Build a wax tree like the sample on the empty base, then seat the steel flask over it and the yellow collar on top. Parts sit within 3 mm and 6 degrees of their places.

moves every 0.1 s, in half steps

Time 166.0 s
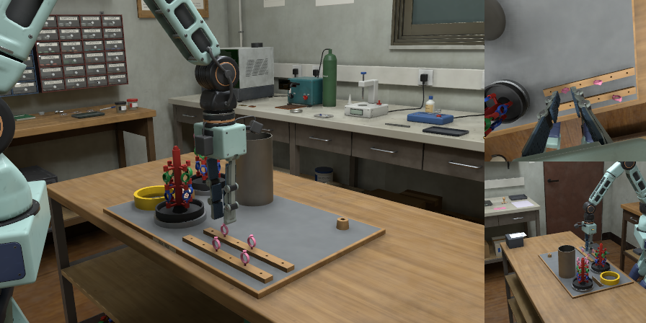C515 R488587482500600501568500426029e440450450

R500510500
R500520500
R500526500
R500526500
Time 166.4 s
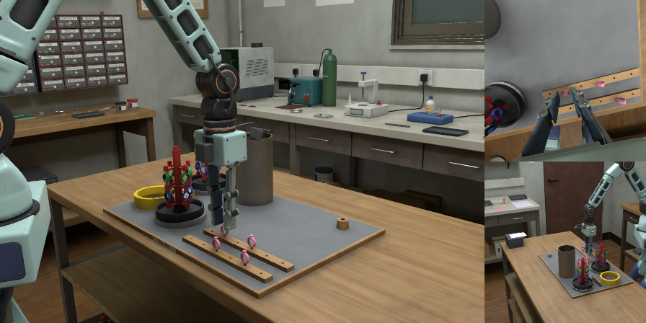C515 R488591482500600501568500426029e442452451

R500522500
R500514500
hold
R500502500
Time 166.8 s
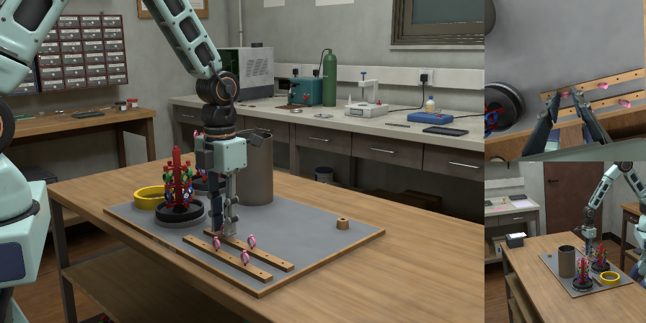C515 R488594482500600501568500426029e444454452

R500500500500500500492
hold
hold
hold
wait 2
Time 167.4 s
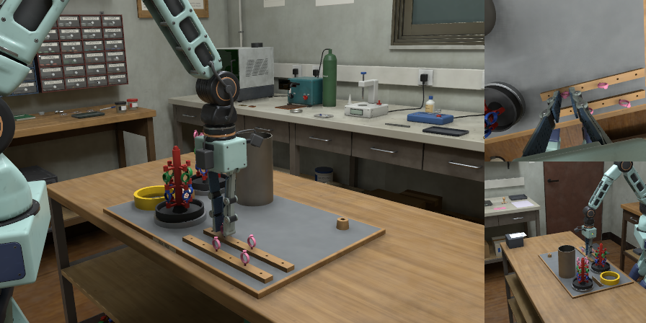C515 R488594482500600501568500426022e444454452

R500488500
R498474501
R480454504
R458442508
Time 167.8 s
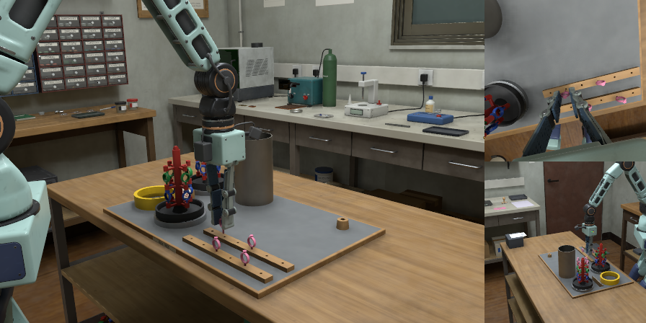C515 R487588482500600501568500426022e440451450

R432434511
R417434519501500502500
R413434530
R420434543
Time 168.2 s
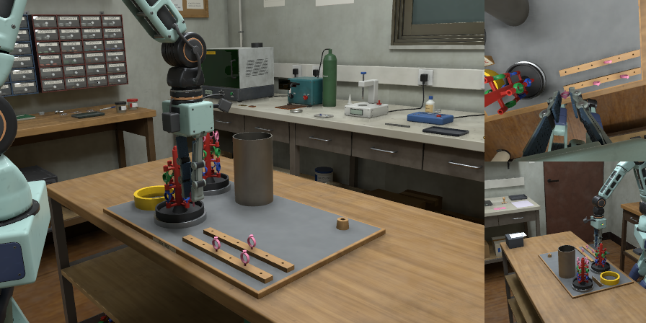C515 R470574486500600501568501426022e424442443

R434434557
R447436570501500504500
R463444572
R473456567
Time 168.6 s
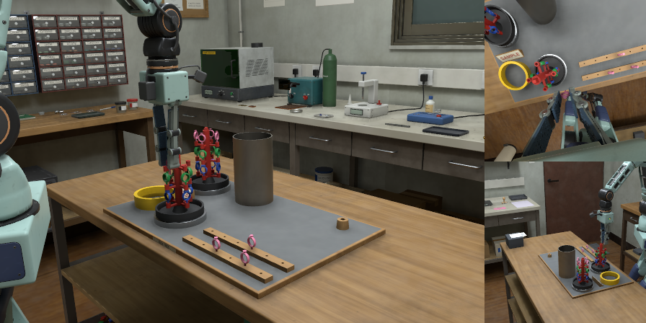C515 R458560500499600502568502426022e416440441

R481472557
R485486543
R490502526
R497510511
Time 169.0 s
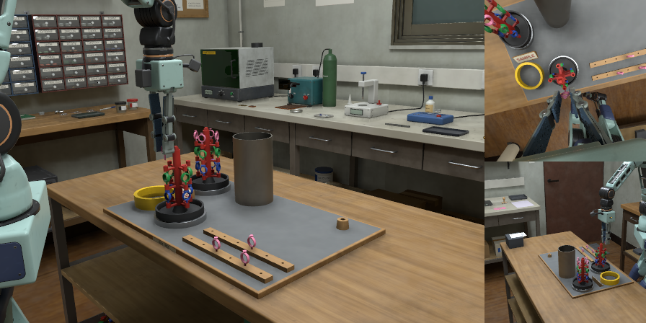C515 R455556509498600501568502426022e416441444

hold
hold
hold
R500502500
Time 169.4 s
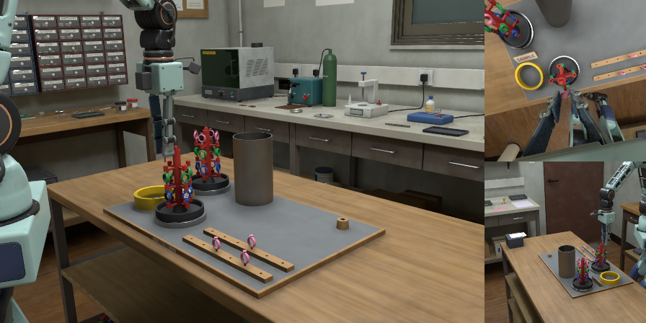C515 R455557510498600502568502427022e417441445

hold
hold
hold
R500504500
R500510500
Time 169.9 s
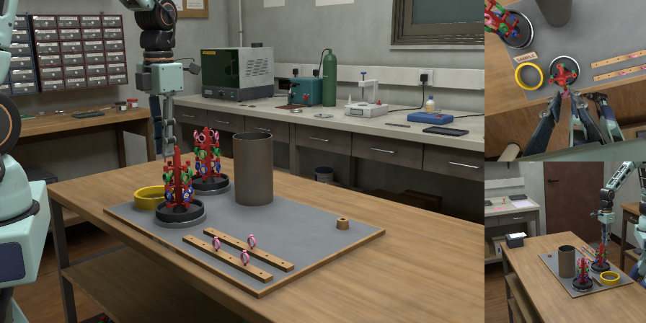C515 R455558510498600502568503427022e417441445

R500512500
R500512500
R500510500
R500508500
